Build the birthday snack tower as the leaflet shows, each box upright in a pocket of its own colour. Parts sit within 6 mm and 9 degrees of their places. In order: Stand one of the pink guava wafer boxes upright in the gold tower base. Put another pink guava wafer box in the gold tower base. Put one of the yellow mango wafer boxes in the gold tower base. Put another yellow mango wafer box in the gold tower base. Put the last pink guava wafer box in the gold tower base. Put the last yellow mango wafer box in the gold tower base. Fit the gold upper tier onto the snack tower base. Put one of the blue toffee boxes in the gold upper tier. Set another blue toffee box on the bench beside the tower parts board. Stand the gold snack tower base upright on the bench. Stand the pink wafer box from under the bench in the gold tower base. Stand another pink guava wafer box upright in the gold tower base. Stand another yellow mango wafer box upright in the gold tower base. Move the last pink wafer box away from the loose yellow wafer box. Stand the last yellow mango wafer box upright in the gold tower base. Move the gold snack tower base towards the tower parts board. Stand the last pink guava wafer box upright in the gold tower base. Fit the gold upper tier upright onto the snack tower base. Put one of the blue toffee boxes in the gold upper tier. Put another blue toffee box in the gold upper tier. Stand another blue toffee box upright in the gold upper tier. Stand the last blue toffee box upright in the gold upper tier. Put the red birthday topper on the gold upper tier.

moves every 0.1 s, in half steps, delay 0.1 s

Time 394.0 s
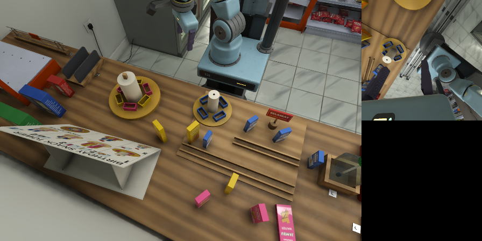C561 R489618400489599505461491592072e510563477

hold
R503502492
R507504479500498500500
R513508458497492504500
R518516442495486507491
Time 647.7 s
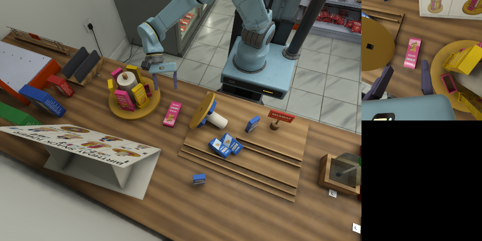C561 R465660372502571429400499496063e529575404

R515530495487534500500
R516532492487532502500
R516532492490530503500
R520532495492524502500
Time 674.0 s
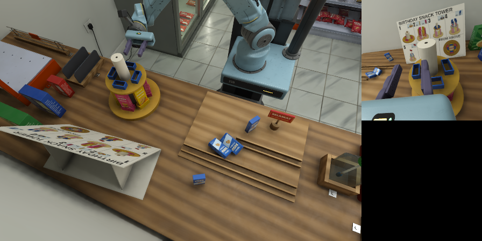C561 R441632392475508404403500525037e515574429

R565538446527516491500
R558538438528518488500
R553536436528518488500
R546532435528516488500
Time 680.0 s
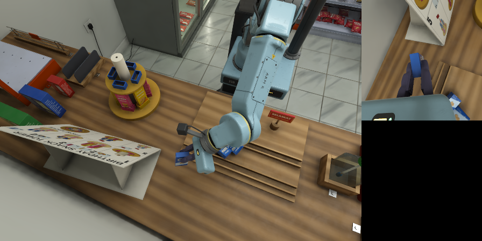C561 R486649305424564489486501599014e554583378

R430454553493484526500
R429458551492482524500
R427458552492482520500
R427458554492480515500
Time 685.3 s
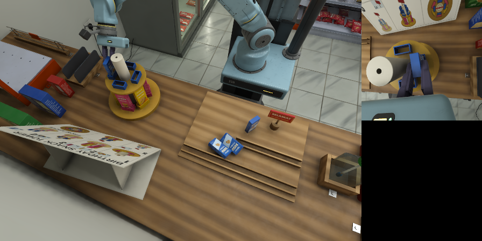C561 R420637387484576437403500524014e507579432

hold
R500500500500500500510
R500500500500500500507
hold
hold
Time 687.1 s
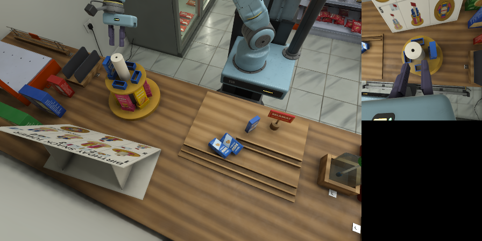C561 R434622393486576436402500522030e521569436

R601512465508480498500
R599518462508478498500
R597520461508478498500
R594522460509478500500
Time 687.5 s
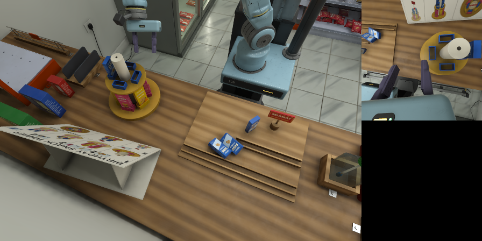C561 R455624385495579439400500508049e535563435

R592526461509478500500
R590530457511478499500
R592532456511478499500
R591532455509478500500
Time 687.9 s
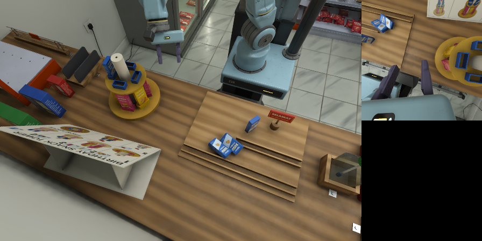C561 R476630376504583445400500492049e545560434

R585534456507478501500
R586538453507478501500
R587540455507478501500
R587542455508478503500
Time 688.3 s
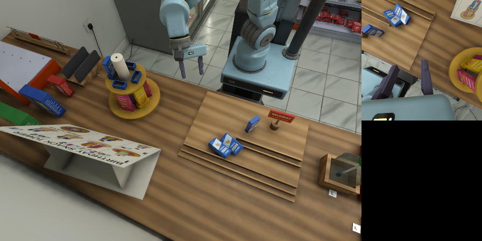C561 R495638366512587451403500476049e550559433

R583540456508478503500
R587540455508478503500
R584540458508478503500
R587540459508478503500e496506479
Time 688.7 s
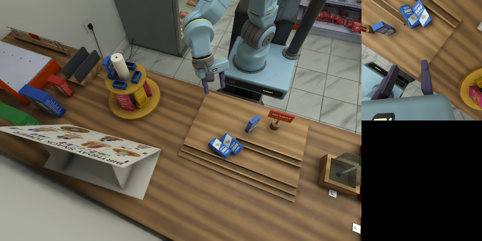C561 R514647356518590459408500460049e552559429

R587536459505480502500
R585532464505486502500
R583530465503490501500
R564522475
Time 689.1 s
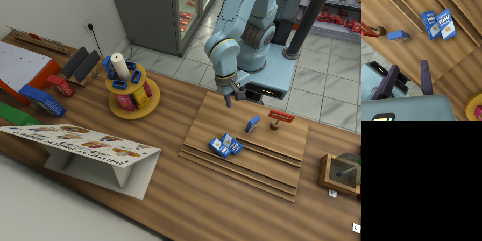C561 R533655348521592467415500447049e553560424

R544514485500498500500
R528508488
R514504493
R505502497
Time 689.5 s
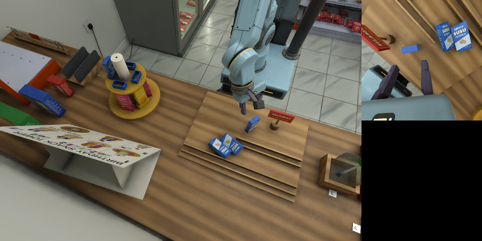C561 R543658344521592468416500445049e554560421

hold
hold
hold
R503508496
R506516490503500501500
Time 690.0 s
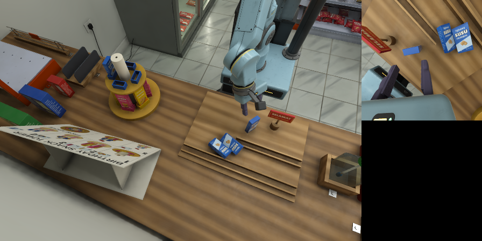C561 R544659343522592467416500445049e554561420

R510528484503498501500
R513534482
R515538481
R516536483
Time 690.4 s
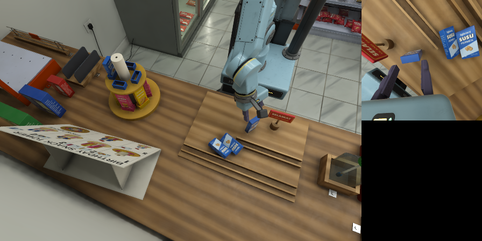C561 R546665340521593469417501444049e552562415

R513528487
R513518494
R507510496
hold
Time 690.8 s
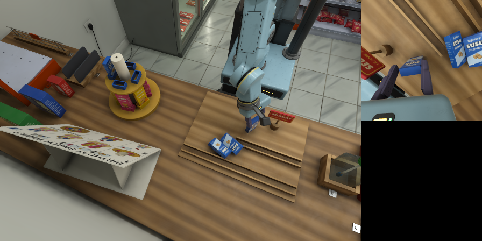C561 R549671337521593469417501444049e550565410

hold
R500500500500500500460
R500500500500500500460
R500500500500500500460
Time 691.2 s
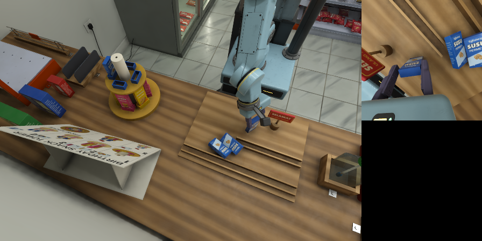C561 R549671337521593469417501444044e549565409

R500500500500500500460
hold
hold
hold
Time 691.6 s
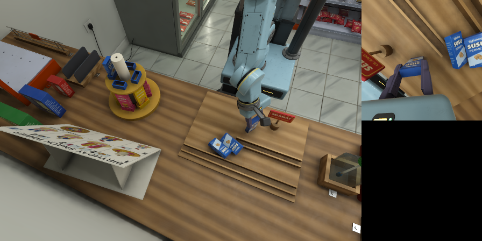C561 R549671337521593469417501444038e549565409

hold
R500486500
R500470500
R496456502
R488450504
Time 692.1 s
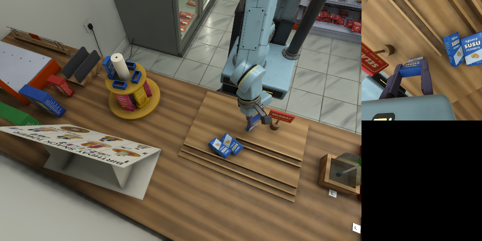C561 R549667337521593469417501444038e551564411

R464450509501504502500
R439450512501508502500
R420452515501512502500
R409454519504518503500
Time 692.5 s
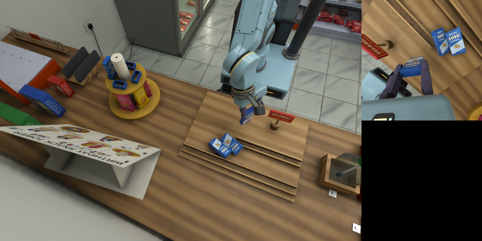C561 R540656339519593468415500448038e554561418

R403456521504522503500
R403458521502522504500
R405460520502520504500
R403460521504522504500
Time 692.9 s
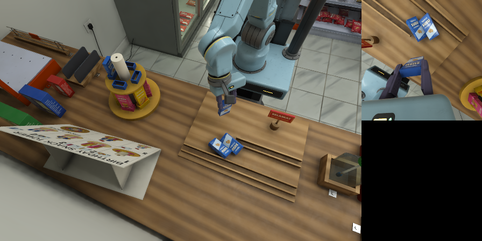C561 R519646344512594468408499461038e552561421

R404462523504522504500
R404462523502522504500e473504504
R401462525502522504500
R403464526504522503500
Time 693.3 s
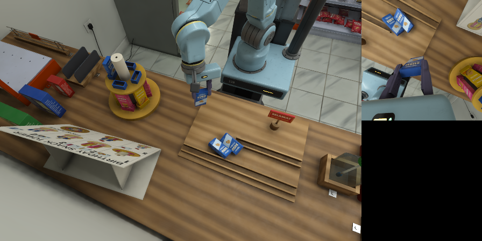C561 R498637349505595468403497477038e548561422

R405466525504520504500
R403466526504520504500
R400466527504522503500
R403468526504522503500
